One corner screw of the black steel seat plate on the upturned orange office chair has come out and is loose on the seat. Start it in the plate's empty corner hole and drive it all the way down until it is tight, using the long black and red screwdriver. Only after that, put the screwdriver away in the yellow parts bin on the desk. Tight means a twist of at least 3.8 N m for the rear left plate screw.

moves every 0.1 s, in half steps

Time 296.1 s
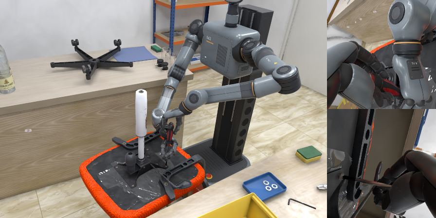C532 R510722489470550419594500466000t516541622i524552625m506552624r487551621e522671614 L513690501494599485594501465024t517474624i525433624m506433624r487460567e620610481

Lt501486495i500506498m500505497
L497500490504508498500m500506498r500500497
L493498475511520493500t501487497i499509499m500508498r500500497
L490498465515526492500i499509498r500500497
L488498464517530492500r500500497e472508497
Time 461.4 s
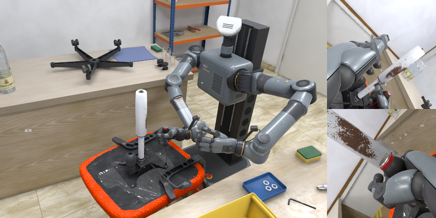C532 R503691480447499415416508553000t538561604i524540567m506539568r487539563e516672585 L547664468446500584584500554000t566405580i527419605m506415611r484421605e651633496

R506504497497504494500t499503498i501511497e511494491
R511504493498490498500r499507494e490476501
R515504494500482500500i501511496m500510494
R517502496502478502500m500510494r499506493
R520500500499476506500m500509493r499506491
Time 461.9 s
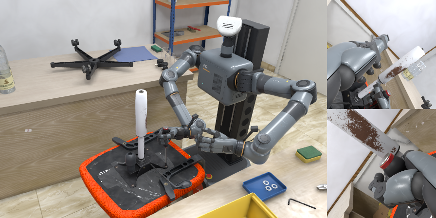C532 R506691479466499406406502534000t537563603i525543569m506541570r487539564e510666588 L547664468446500584584500554000t566405580i527419605m506415611r484421605e651632496

R523496509495478509500i501507494
R525494523489482511500m500507492
R525494529485486510500m500507491r499505490
R516496520491492507500i501506493r499505489
R505498509m500507491
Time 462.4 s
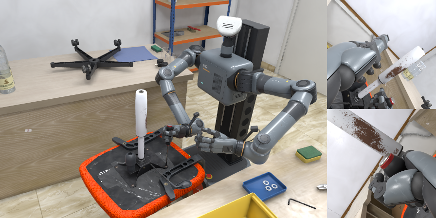C532 R512690484480487403402496521000t537562603i525542568m506540570r487538563e504665591 L547664468446500584584500554000t566405580i527419605m506415611r484421605e651632496

Ri501506493 L502500500
Rm500507490r499506489
Ri500501498m500500497r500500498
Rt499496505i499497510m500498501
Rt497478517i499503536m500502521r500497510
Rt490450522i501531555m500529547r500511540
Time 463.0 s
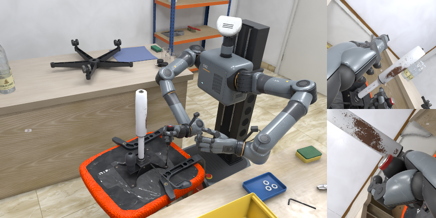C532 R512690484479487403402496521000t537559607i524539572m506538572r487536565e505665591 L547664468446500584584500554000t566405580i527419605m506415611r484421605e651632496

Rt485442514i504559548m500561550r497548556
Rt483453503i505556523r495564545
Rt491471497i504538499m500542509r496553518
Rt493485496i502516496m500519500
Rr499514497
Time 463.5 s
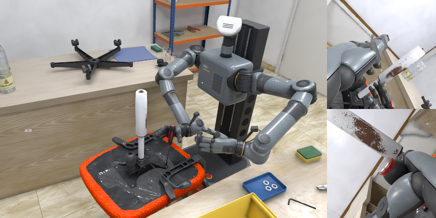C532 R512690484479488403402496521095t520491623i529602625m506603625r483597623e504664592 L547664468446500584584500554000t566405580i527419605m506415611r484421605e651632496

Rr499510498
hold
Rt500499500
hold
hold
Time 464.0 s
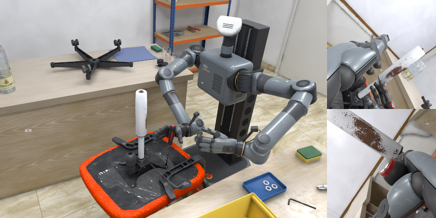C532 R512690484479488403402496521096t517487622i529606623m506607625r482607621e504664592 L547664468446500584584500554000t566405580i527419605m506415611r484421605e651632496

hold
R500502498500486498500t500501501i500498501r500498500
R502504498502472496500t500504501i500496501m500498499r500497500
R502502500504468496500t500505502i499494502m500499500r500496500
R506502501504466498500t500516504i499488503m500494501r500495500
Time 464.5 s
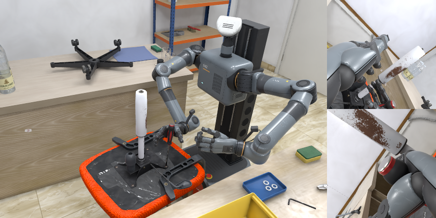C532 R513690483498491400400498502095t517491623i528599626m506605624r482603621e499661595 L547664468446500584584500554000t566405580i527419605m506415611r484421605e651632496

R506502499504466500500t500522504i499489502m500492501
R506504499504468500500t500522503i499488500m500492500r501493500
R506504501504468498500t501529500i499486499m500491500
R504504504502466498500t501524498i499489498
R504504504502466498500t501519497i500491498m500493500r500498500
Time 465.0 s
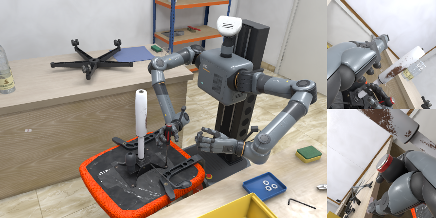C532 R516692484528494404404499472040t518529626i526577626m506593625r483596621e493654602 L547664468446500584584500554000t566405580i527419605m506415611r484421605e651632496

R502504504502466498500t501508497m500495500r500496500
R504504504502466498500t500495499i501502499m500498499
R501502506502466498500t499491500i500499500m500489500r501485500
R501500506502468498500t499482500i500504500m500491500r501487500e493476511
R502500504500466496500t499488500i500501500m500490500r501488500
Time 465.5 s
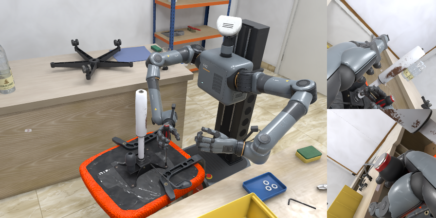C532 R518692486556495417417502444042t517521624i526577625m506581625r484581621e490649606 L547664468446500584584500554000t566405580i527419605m506415611r484421605e651632496

R502500504500466496500t499486499i501507499m500501499r500501500
R502504504502468496500t500497499i500501499m500498499r500498500
R502502502502468496500t500494500i501506500m500505500r500505500
R504500500504466496500t500497500i500502500m500502500r500502500
R504500500506466499500t500494500i500505500m500505500r500505500
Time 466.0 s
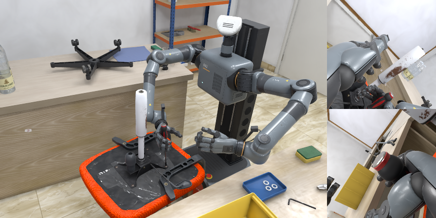C532 R519693487579494438439506421056t517511624i527583625m506583624r484583621e492644604 L547664468446500584584500554000t566405580i527419605m506415611r484421605e650632496

R506502501506466499500t500498500i500501500m500501500r500501500
R508502501506466499500
R508502501508470499500
R504502500506482501500
R502500502502494500500
